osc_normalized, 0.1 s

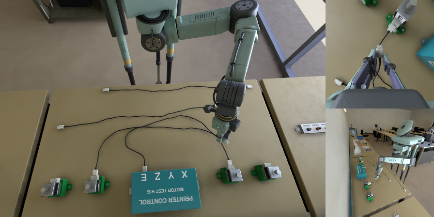R 724 127 95, 33 9 -94, 43 -90 7, 16. Base. Camera 791 -156 711, -39 15 -91, 32 95 1

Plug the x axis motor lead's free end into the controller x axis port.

[-0.007, -0.099, 0.002, 0.012, 0.011, -0.099, 1.00, 0.000, 0.000, 0.000]
